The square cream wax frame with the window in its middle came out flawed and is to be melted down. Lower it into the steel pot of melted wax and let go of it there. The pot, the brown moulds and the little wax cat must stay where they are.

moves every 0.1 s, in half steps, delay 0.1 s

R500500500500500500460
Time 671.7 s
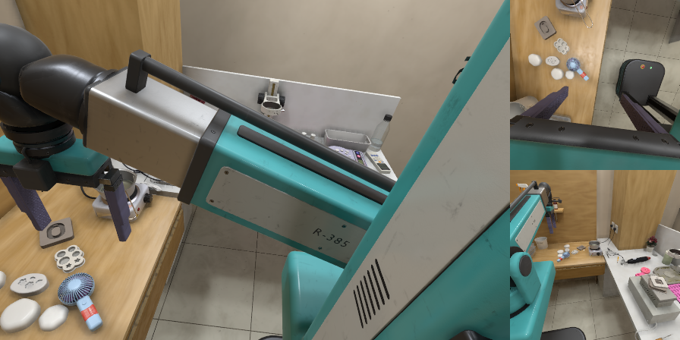C537 R440599322500600500600500494128e464536319

R508500511500500500460
R518502527500502500460
R536504552
R553504573500504500460
R563504587500506500460
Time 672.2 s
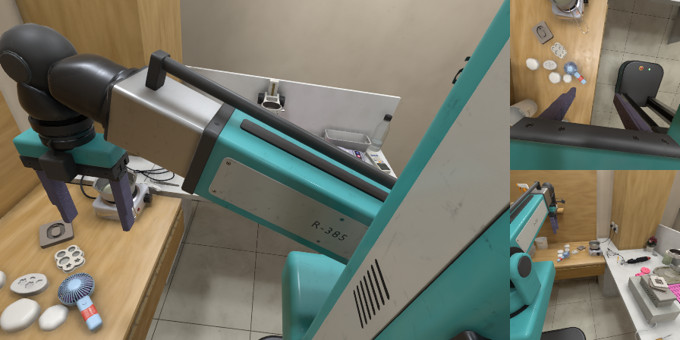C537 R445599330500600500600500493088e467537324

R566506592500506500460
R566506592502506498460
R567506590502506498475
R567506590
R569508588500504500500
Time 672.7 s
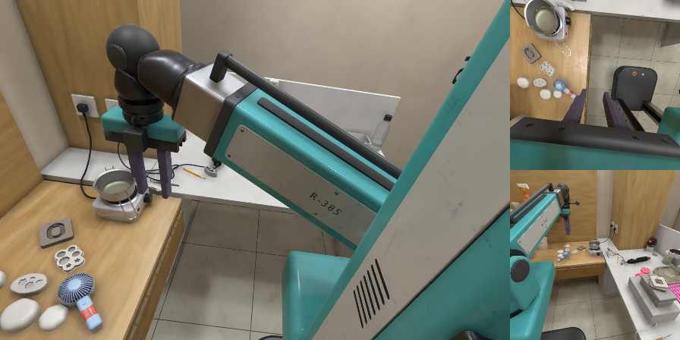C537 R463601354500600500599500487040e483539343

R569508588500506500500
R571508586502506498500
R571508586502506498500
R571508586502506498500
R573508587502506498500
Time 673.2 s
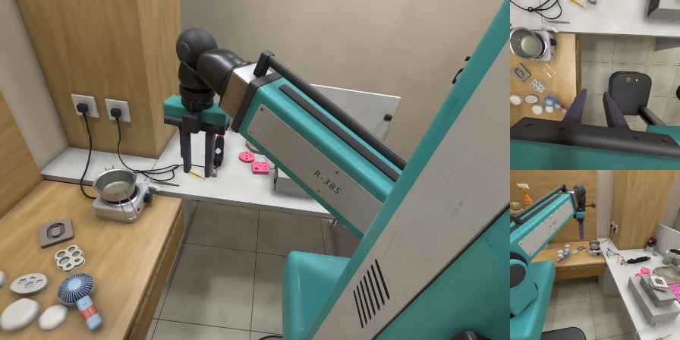C537 R481603376500600499599500483040e499541361

R574510585502506498500
R574510583
R574510583500504498500
R576510583500506498500
R576510581502506500500
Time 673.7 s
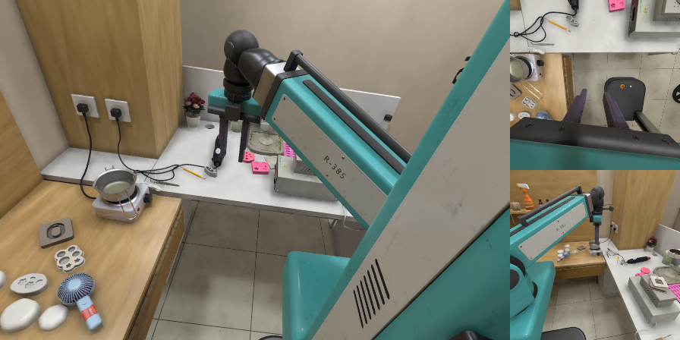C537 R500606399500600499598500478040e515543379

R576510579502506500500
R578512579502506498500
R578512579
R578512579500504498500
R581512578500506498500
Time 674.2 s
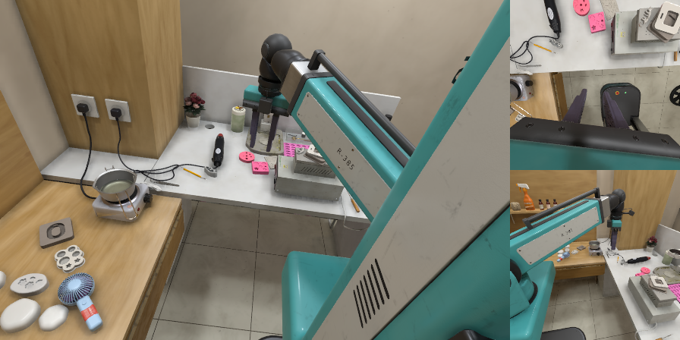C537 R521609420500600500597500474040e531545397

R581512578502506498500
R581512576502506498500
R581512574502506500500
R583514574500506500500
R583514574500504498500
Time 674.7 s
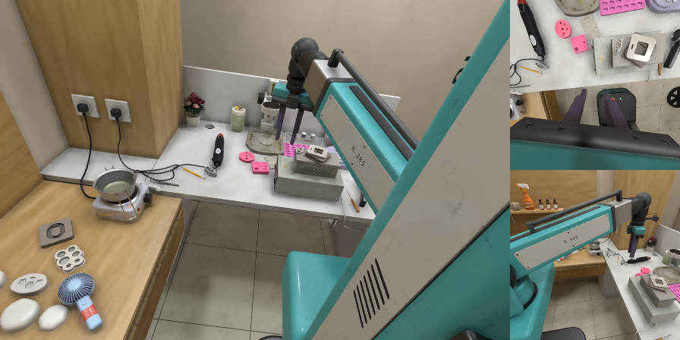C537 R542612440499600500595501469040e548547415

R582514572502504498500
R580514568502506498500
R575512561
R566510555500504498500
R552508543
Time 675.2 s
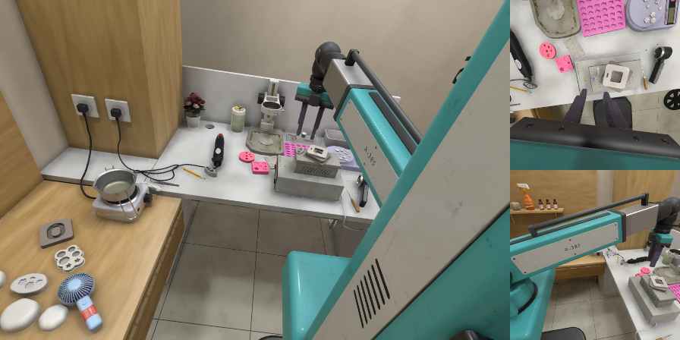C537 R563615457500600500594500465040e565550432

R540506531
R523504518502502500500
R513502510
R505500505
R502500502
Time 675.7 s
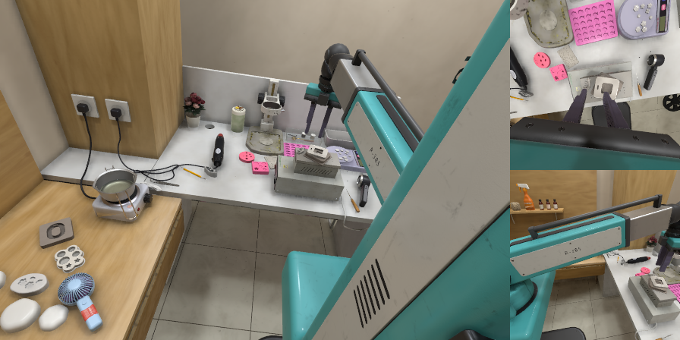C537 R570617464499600500593501463040e573551439

hold
hold
R500502500
R502510498
R506522499
R509534497
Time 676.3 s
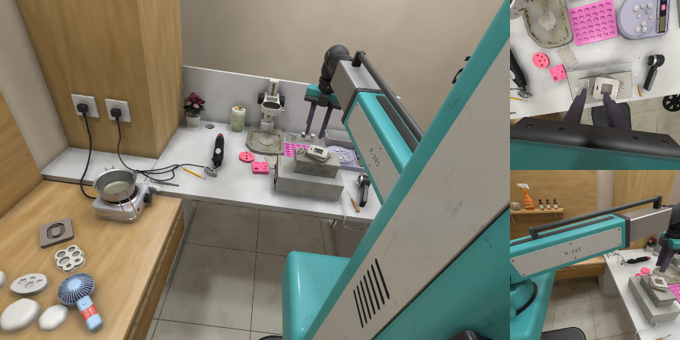C537 R571618464500600500593500463040e573552439

R511542498500500498500
R509546497
R506544499
R504540499
R502532500
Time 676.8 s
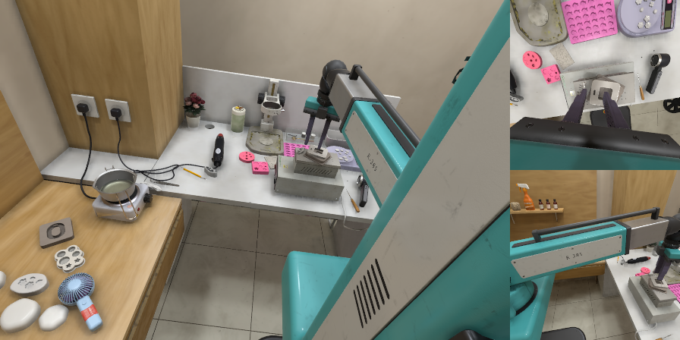C537 R573629463500600500593500463040e574561438

R500522500
R500514500
hold
hold
R500500500500500500492
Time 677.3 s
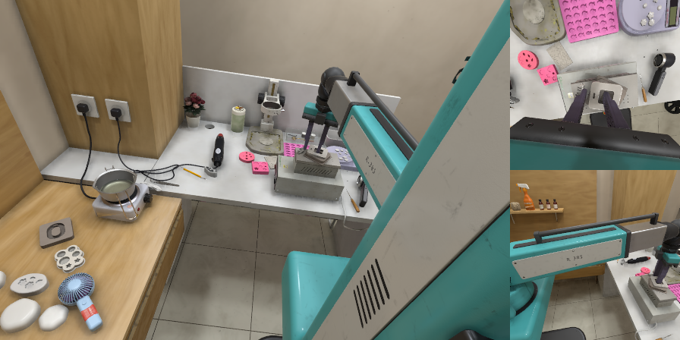C537 R573634463500600500593500463040e574566438

hold
hold
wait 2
R500500500500500500492
hold
R500500500500500500492
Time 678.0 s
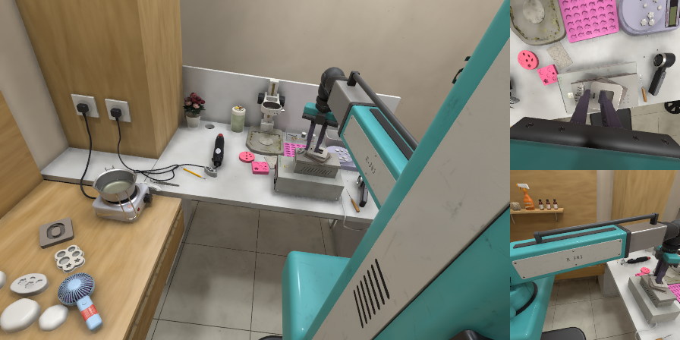C537 R573634463500600500593500463024e574566438

hold
R500500500498500500492
hold
R500500502500500500492
hold
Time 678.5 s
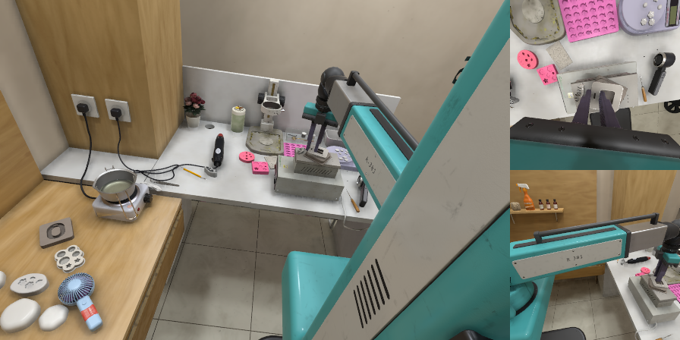C537 R573634463501600499593499463019e574566438

hold
R500482500
R498464500
R488442496
R471432491
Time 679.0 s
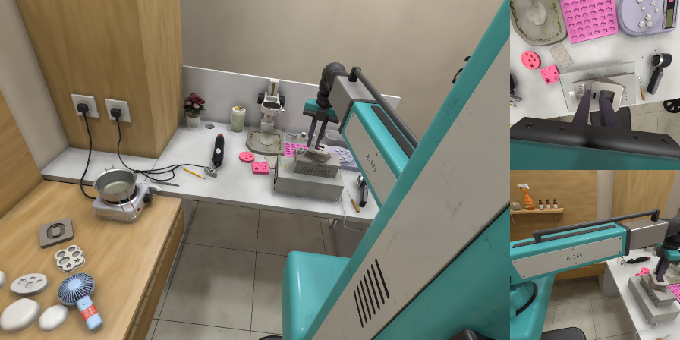C537 R572629463501600500593499463019e574563438

R437438486502502502500
R408460479501502504500
R393484475501504506500
R387498474503504507500
R387504474503504507500
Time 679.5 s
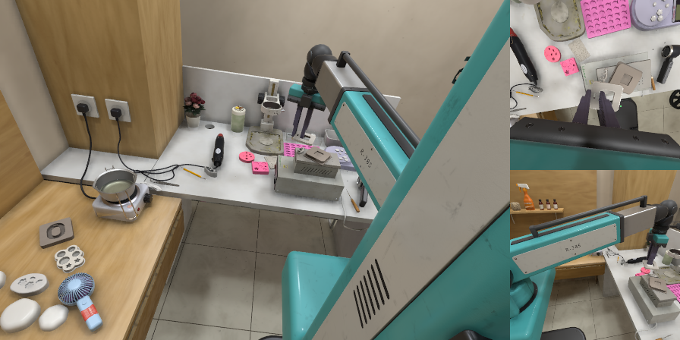C537 R552618458498600501592502461019e560552434

R387508472503504507500
R387508474503502509500
R387508474503502509500
R387508474503504509500
R387508474503504507500
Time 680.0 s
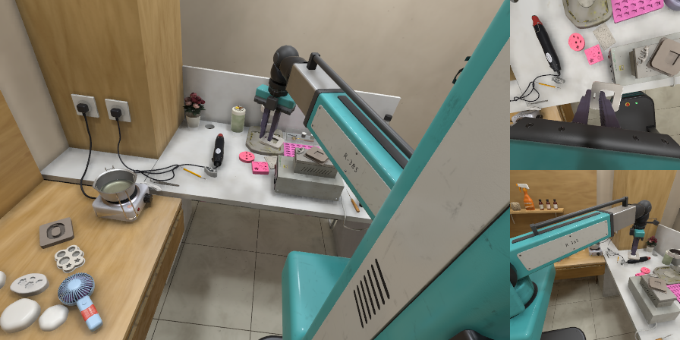C537 R522620451493600504591508459019e539554426

R387508472503504507500
R387508474503504507500
R387508474503502509500
R387506474503502509500
R387506474503504507500
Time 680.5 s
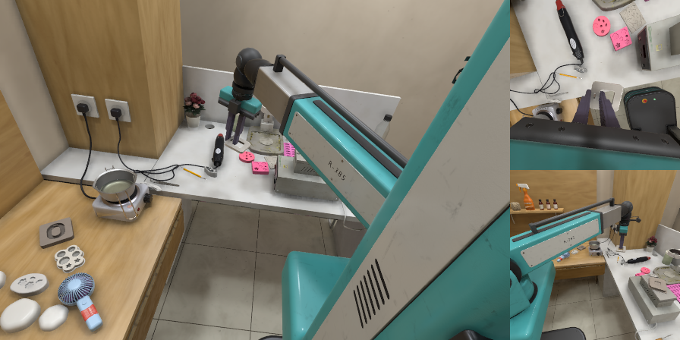C537 R492622444487599507589515456019e516556418

R387508474503504507500
R387510474503502507500
R387510474503502509500
R387512474503504509500
R387514474503504507500
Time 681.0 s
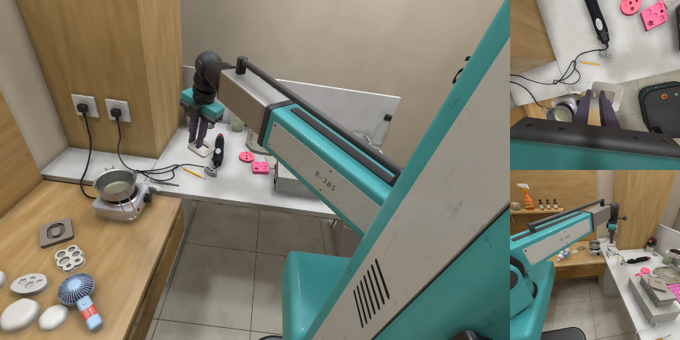C537 R462625436483598511586520454019e493559411

R389516474503504507500
R389516474503502507500
R389518474503502509500
R389520474503504509500
R393522475503504507500
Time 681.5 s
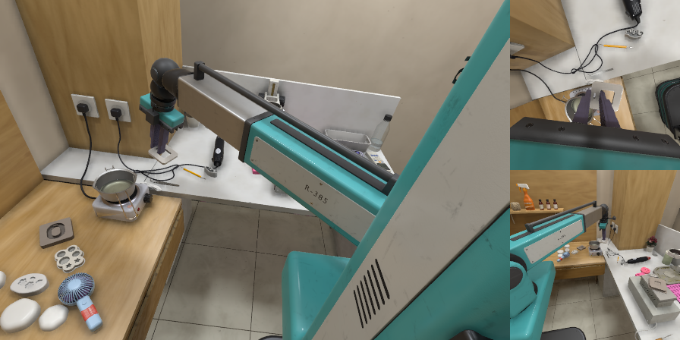C537 R433629429478597514583526451019e470563404

R399522476503502507500
R408522477503502507500
R422522481
R441516487
R461510492500500502500
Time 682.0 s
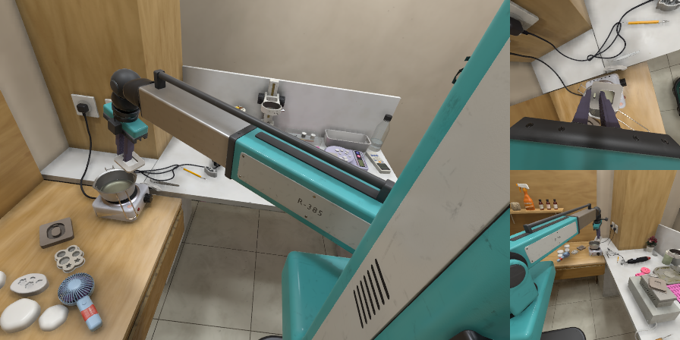C537 R409635424474595516581530450019e449569398

R477506494
R488504496
hold
R500500500
hold
hold
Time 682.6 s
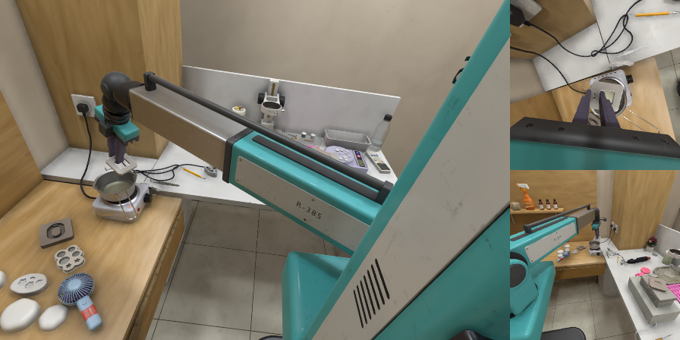C537 R404637422474595516581531450019e444571397

R493506491
R487512482
R480522473
R478530470
R483540477
R492548489
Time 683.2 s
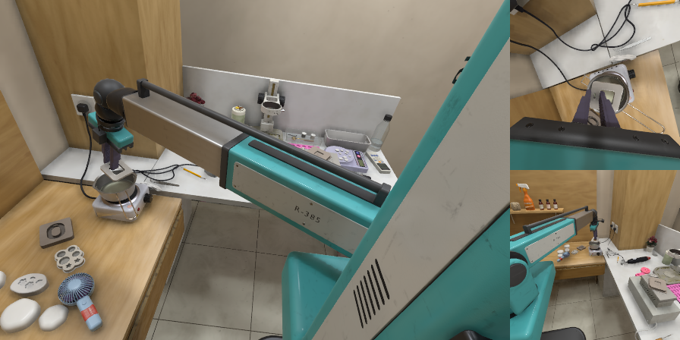C537 R401641417474595516581531450019e440575392

R498552498
R500550500
R500544500
R500536500
R500524500
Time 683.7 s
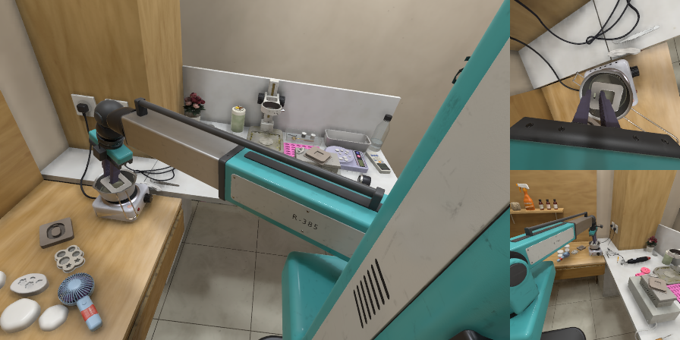C537 R400654416474595516581531450019e439586391

R500516500
hold
hold
hold
hold
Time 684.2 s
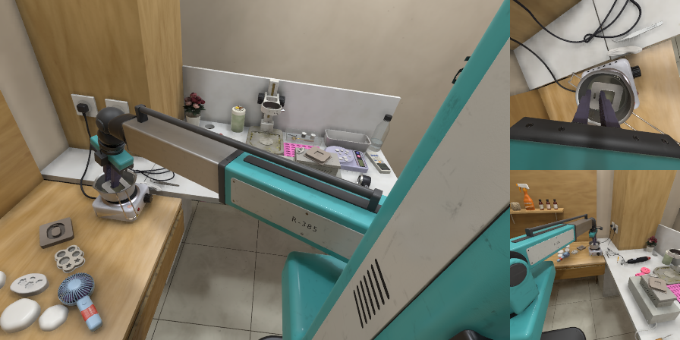C537 R400658416474595516581531450019e439589391

R502500500500500500510
R502500500500500500508
R500500500
hold
hold
